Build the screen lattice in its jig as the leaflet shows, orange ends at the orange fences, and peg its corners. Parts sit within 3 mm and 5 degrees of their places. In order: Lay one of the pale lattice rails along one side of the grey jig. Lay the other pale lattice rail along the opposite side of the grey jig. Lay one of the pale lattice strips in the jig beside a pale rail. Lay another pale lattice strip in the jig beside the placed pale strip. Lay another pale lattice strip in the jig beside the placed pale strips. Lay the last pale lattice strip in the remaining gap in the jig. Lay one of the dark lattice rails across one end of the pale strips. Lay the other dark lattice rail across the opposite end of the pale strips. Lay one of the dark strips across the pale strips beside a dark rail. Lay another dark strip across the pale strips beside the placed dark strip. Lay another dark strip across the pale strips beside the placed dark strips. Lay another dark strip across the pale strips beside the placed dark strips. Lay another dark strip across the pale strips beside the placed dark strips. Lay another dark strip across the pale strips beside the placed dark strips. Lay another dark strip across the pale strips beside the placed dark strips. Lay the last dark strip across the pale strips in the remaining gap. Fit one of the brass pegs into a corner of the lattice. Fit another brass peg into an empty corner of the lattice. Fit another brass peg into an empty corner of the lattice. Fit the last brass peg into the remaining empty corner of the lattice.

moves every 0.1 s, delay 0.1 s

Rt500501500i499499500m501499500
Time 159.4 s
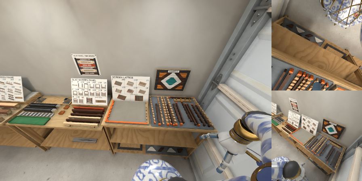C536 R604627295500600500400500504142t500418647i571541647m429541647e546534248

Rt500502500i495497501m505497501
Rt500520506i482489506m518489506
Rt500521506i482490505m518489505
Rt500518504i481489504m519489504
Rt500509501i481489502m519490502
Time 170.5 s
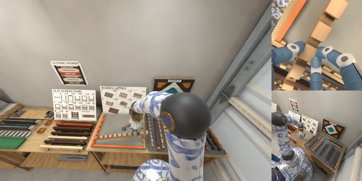C536 R497658336493600500494499600010t500472646i505502647m495502647e529538283

R485522491500507502500
R494512497
hold
R500501500t500511495i469491475m531491475
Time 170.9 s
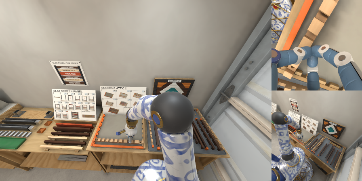C536 R492666333491600501504499600004t500485641i505494645m495494645e523541287

Rt500491506i499508502m501508502
Rt500493506
Rt500495504m502507501
Rt500502501
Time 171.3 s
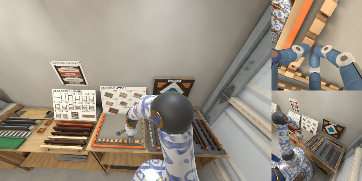C536 R492666333491600501504499600007t500478646i506501647m493501648e523541287

Rt500505500
Ri497500499
Rt500505500
Rt500504500
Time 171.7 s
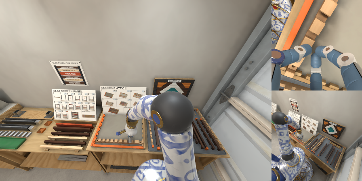C536 R492666333491600501504499600005t500483646i507502648m494502648e523541287

Rt500504500
R503500499500503500500t500504500
R506500499500506500500t500504500
R516500497500516500500t500504500
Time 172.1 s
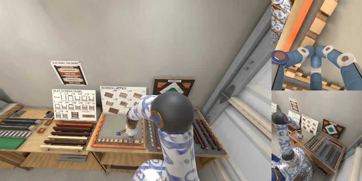C536 R493666332491600501507499600001t500488646i507502648m494502648e523541287

R526500495500527499500t500505500
R535499493499536499500t500505500
R539499492499540499500t500506500
R542500492499543499500t500503498i493497496m507497496
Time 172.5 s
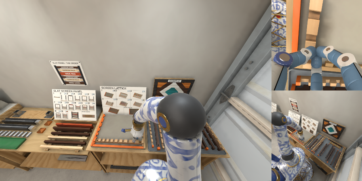C536 R504666330493600504547500588000t500492647i507504648m493504648e526539283

R543500491499543499500t500504497i492496496m508496496
R543500491498544499500i493496496m507495496
R542500492498544499500i493496496m507496496
R543500493498544499500
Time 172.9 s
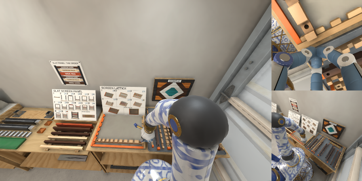C536 R522666327496600505590501543000t500492647i506503648m494503648e531537278

R543500492498543499500
R544500492498544499500
R544500492498544499500
R543500493498544499500i494496496m506496496
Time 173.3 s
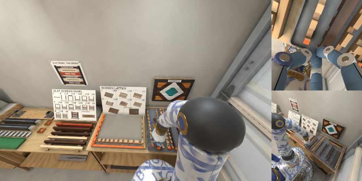C536 R543666323500600503596501472000t500492647i506503648m494503648e536536276

R543501492499543499500
R544501492499543500500
R544500492498543500500
R543500493498543500500
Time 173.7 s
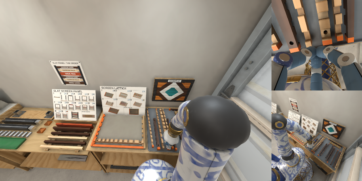C536 R558666320500600502567501426000t500492647i506503647m494503647e538536277

R544500493499544500500
R541504493499540500500
R535507494500534500500
R523507496500523499500
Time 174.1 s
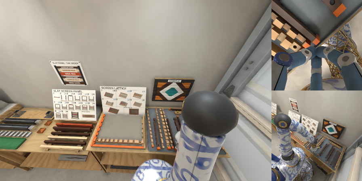C536 R575667317499600500513500401000t500492647i506503647m494503647e541538284

R513505498500513499500i495496496m505496496
R505503499
hold
Ri495497497m505497497
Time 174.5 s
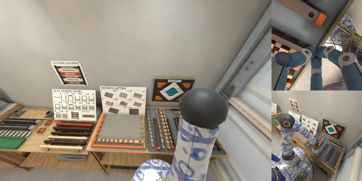C536 R580669316500600500495500400000t500492647i506503647m494503647e542540289

R500500500500500500500
hold
hold
B500506500
B499517500
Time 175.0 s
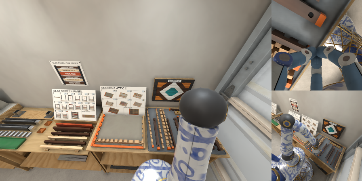C536 R581669316499600500495500400000t500492647i506503647m494503647e542540289

B498529500
B497535500
B497535500
B498529500
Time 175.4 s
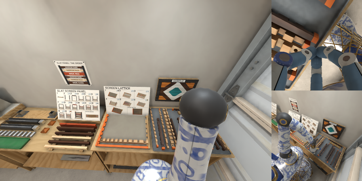C536 R581669316499600500495500400000t500492647i506503647m494503647e542540289

B499518500
hold
hold
hold
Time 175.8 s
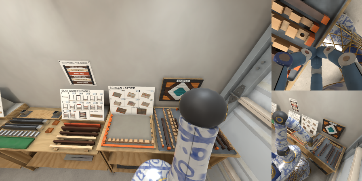C536 R581669316500600500495500400000t500492647i506503647m494503647e542540289

hold
Rt500494500i503501500m497501500
Rt500491499i502501500m498501500
Rt500491499
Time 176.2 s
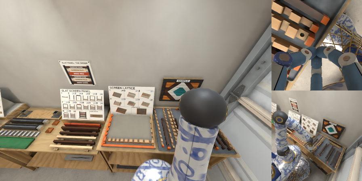C536 R581669316499600500495500400002t500489646i508503647m492503647e542540289

Rt500488500
Rt500486501
Rt500488501i499500500m501500500
hold
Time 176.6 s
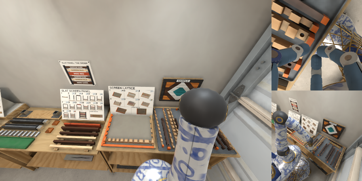C536 R581669316499600500495500400012t500476646i508504647m492504647e542540289

Rt500498500
hold
hold
R500501501
R499502502
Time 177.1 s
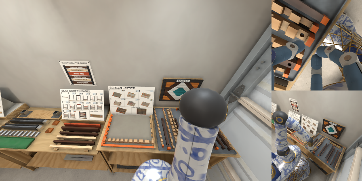C536 R581669316499600500495500400016t500470647i508504647m492504647e542540289

R499505503
R499509502
R500514501
R500516501
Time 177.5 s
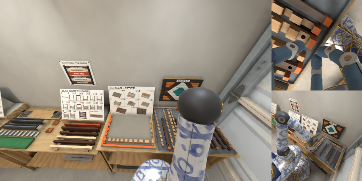C536 R580673317499600500495500400016t500470647i508504647m492504647e543542294

R501515500
R500511500
R500505500
hold
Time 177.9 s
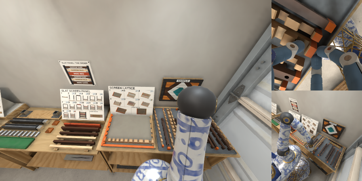C536 R580678317499600500495500400016t500470647i508504647m492504647e545544298

hold
R500500500t500505500i496498500m504498500
R500500501
Rt500505500
Rt500505500
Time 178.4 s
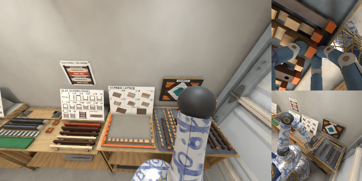C536 R580678317499600500495500400012t500473647i507503648m493503648e545544298

Rt500505500
R500499500t500503499i493497496m507497496
R499499500t500506497i489494493m511494493
R496499500500501500500t500508496i485492491m515492491
R493499501500502500500
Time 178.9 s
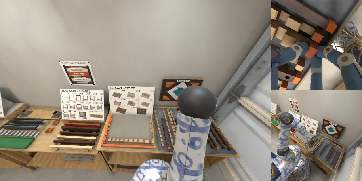C536 R580678318499600500495500400008t500476647i506502647m494502647e545544298

R491499501500503500500t500508497
R492500501500503500500
R494501501500502500500
hold
